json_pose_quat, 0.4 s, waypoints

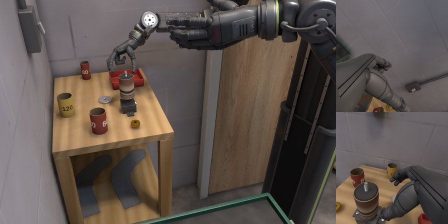R 404 -444 996, 28 49 -83, 91 -40 7, 63, tips 12 2 104, 20 77 105, 5 77 105, -8 34 55, -18 33 50. L 477 57 1325, 17 -99 2, -95 -16 28, 81, tips 13 10 103, 18 -89 104, 3 -89 105, -11 -90 102, -24 -88 86. Base. Camera 811 509 1474, -45 -71 -54, -85 53 0
{"right": {"position": [0.404, -0.444, 0.996], "rotation": [0.130, -0.795, -0.531, -0.262], "gripper": 0.063, "thumb": [0.012, 0.002, 0.104], "index": [0.020, 0.077, 0.105], "middle": [0.005, 0.077, 0.105], "ring": [-0.008, 0.034, 0.055], "little": [-0.018, 0.033, 0.050]}, "left": {"position": [0.477, 0.057, 1.325], "rotation": [0.533, 0.595, -0.369, 0.475], "gripper": 0.081, "thumb": [0.013, 0.010, 0.103], "index": [0.018, -0.089, 0.104], "middle": [0.003, -0.089, 0.105], "ring": [-0.011, -0.090, 0.102], "little": [-0.024, -0.088, 0.086]}, "base": [0.000, 0.000, 0.000]}

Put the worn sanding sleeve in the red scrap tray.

{"right": {"position": [0.401, -0.414, 0.998], "rotation": [0.161, -0.834, -0.423, -0.316], "thumb": [0.013, 0.001, 0.104], "ring": [-0.009, 0.034, 0.055]}}
